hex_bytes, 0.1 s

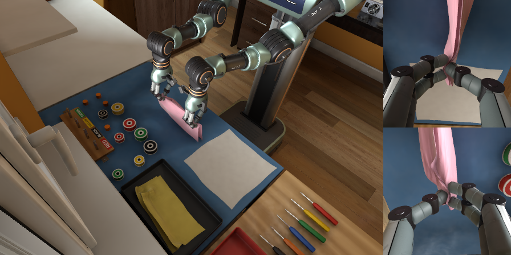R -76 727 763, 0 100 -1, -73 0 -68, 0, tips 0 -8 143, 12 8 145, -12 8 145. L 52 727 625, 0 100 -1, 73 1 68, 0, tips 0 6 143, 12 -6 145, -12 -7 145. Base. Camera 837, 4 77 63, 100 -5 0

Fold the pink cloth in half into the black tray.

805805807800800800FFF8008008008008008008008008007F77FA805800800800FFF80080080080080080080080080087090E7FC
